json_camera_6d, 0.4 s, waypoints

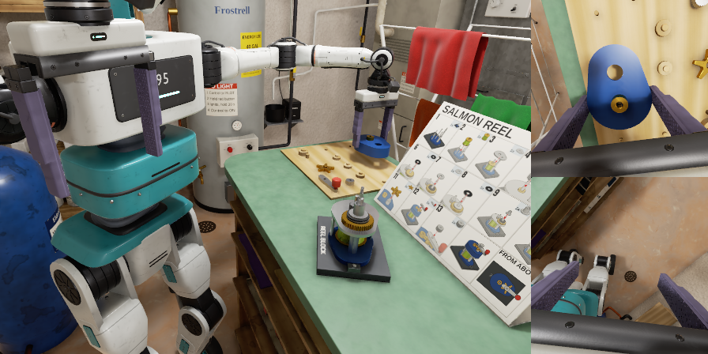R -196 -17 437, -1 89 45, -53 38 -76, 128. L 341 -117 1123, -1 89 45, -94 15 -32, 95. Base. Camera 476, 1 -89 -45
{"right": {"position": [-0.196, -0.017, 0.437], "rotation": [0.851, 0.249, -0.463, -0.525, 0.379, -0.762], "gripper": 0.128}, "left": {"position": [0.341, -0.117, 1.123], "rotation": [0.348, 0.426, -0.835, -0.937, 0.148, -0.315], "gripper": 0.095}, "base": [0.000, 0.000, 0.000]}

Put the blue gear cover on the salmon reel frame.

{"right": {"position": [-0.197, -0.017, 0.437], "rotation": [0.851, 0.248, -0.463, -0.525, 0.379, -0.762], "gripper": 0.128}, "left": {"position": [0.275, -0.133, 0.974], "rotation": [0.206, 0.447, -0.870, -0.978, 0.080, -0.190], "gripper": 0.082}, "base": [0.000, 0.000, 0.000]}
